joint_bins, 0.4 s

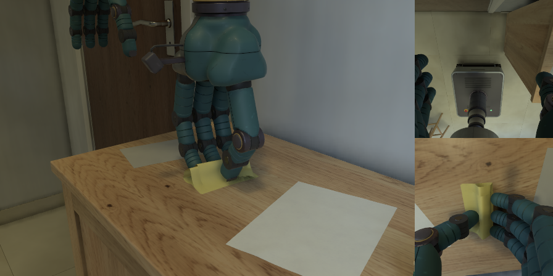R joints 22 49 -15 93 -9 28 -104, 627 -534 27, 1 1 -100, 15 99 2, 22, tips 0 -24 229, 37 25 233, 0 26 233, -37 25 233. L joints -34 52 -18 99 -8 39 119, 650 -60 186, 0 0 -100, 0 -100 0, 202, tips 0 120 232, 37 -117 234, 0 -117 234, -37 -117 234. Torso joints 190. Camera 252 -995 279, 57 75 -34, 80 -61 -2

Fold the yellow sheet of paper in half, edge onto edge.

128 128 128 128 128 128 128 13 128 129 128 128 126 128 128 126 128 128 127 128 128 128 128 128 128 128 128 255 128 128 128 128 128 128 128 128 128 128 128 128 128
